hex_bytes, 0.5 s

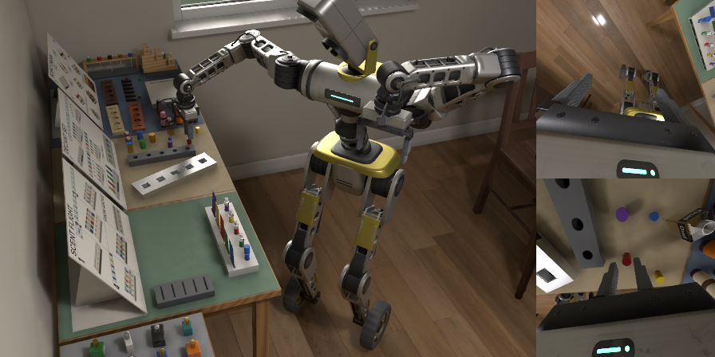R -294 1169 1852, 1 100 0, -43 0 90, 28. L 293 825 1227, 0 100 0, -85 0 53, 110. Base. Camera 2015, 0 60 80, 100 0 0

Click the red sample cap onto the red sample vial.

804802904800800800BF5800800800800800800000800800800
